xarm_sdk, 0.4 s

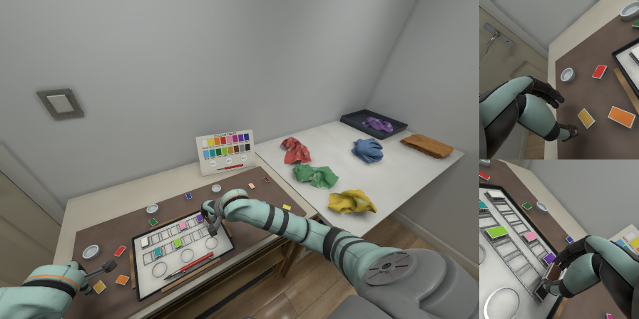R 461 -140 72, 4 12 -99, 97 22 7, 26, tips 12 20 104, 18 58 105, 3 59 105. L 431 205 85, -1 0 -100, -91 -42 0, 41, tips 12 -12 105, 18 -66 106, 3 -66 105. Base. Camera 113 -44 627, 67 -41 -62, -49 -87 4
right.set_servo_cartesian([460.7, -140.4, 72.4, 176.1, -6.2, 103.3])
right.set_gripper_position(279)
right.move_thumb(12.5, 19.8, 104.4)
right.move_index(17.5, 58.4, 105.4)
right.move_middle(3.5, 59.3, 104.9)
left.set_servo_cartesian([431.3, 205.4, 85.4, 179.7, 0.2, -65.4])
left.set_gripper_position(434)
left.move_thumb(12.4, -12.3, 104.7)
left.move_index(17.9, -65.9, 105.6)
left.move_middle(3.4, -66.1, 105.2)
base.move(0.0, 0.0, 0.0)

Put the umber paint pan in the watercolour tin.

right.set_servo_cartesian([456.0, -86.9, 53.9, 175.4, -7.3, 90.9])
right.set_gripper_position(127)
right.move_thumb(13.5, 28.3, 102.9)
right.move_index(17.5, 51.8, 103.9)
right.move_middle(3.6, 55.9, 103.8)
left.set_servo_cartesian([431.7, 197.7, 79.0, 179.8, -0.1, -62.4])
left.set_gripper_position(436)
left.move_thumb(12.5, -12.1, 104.7)
left.move_index(17.9, -66.1, 105.6)
left.move_middle(3.5, -66.7, 105.9)
